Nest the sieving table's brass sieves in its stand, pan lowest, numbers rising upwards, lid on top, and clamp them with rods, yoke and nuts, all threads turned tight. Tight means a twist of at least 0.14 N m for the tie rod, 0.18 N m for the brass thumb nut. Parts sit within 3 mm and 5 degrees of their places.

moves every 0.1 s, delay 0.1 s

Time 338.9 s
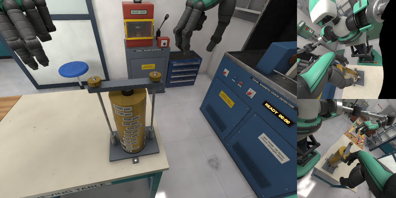C543 R531524324500600501403500475049t514515624i524579625m506579625r490540566l479539560e609521290 L447525309500600500429500570048t515485624i523421625m506422625r490460566l479461559e397510263

hold
hold
hold
hold
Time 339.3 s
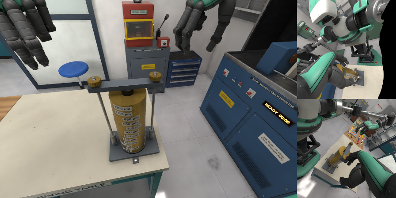C543 R531524324500600501403500475049t514515624i524579625m506579625r490540566l479539560e609521290 L447525309500600500429500570048t515485624i523421625m506422625r490460566l479461559e397510263

done
